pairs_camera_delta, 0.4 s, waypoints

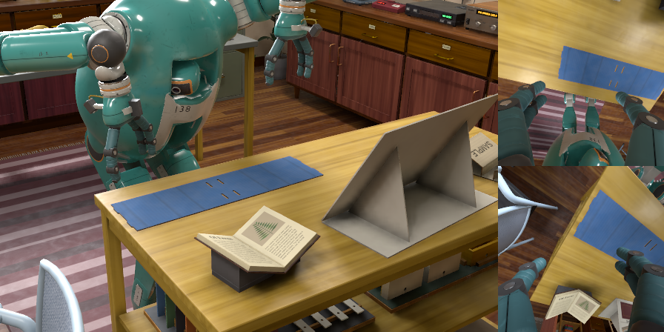R -238 -11 1295, 12 89 43, 37 -45 81, 105, tips 0 -62 146, 12 60 147, -12 60 147. L 92 -217 1513, -4 92 39, -70 25 -67, 105, tips 0 62 146, 12 -60 147, -12 -60 147. Base. Camera 687, 1 -91 -41

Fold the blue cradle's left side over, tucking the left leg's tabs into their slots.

R: position x=+40 y=+12 z=+58 rotation rx=+0.7 ry=-20.0 rz=-20.6 grip=-18 thumb thumb_x=+0 thumb_y=+9 thumb_z=+0 index index_x=+0 index_y=-9 index_z=+0 middle middle_x=+0 middle_y=-9 middle_z=+0 | L: position x=+25 y=+49 z=+42 rotation rx=-2.0 ry=+2.6 rz=+3.4 grip=-27 thumb thumb_x=+0 thumb_y=-10 thumb_z=+0 index index_x=+0 index_y=+18 index_z=-2 middle middle_x=+0 middle_y=+18 middle_z=-2 | base forward=+0 left=-1 turn_left=+0.0
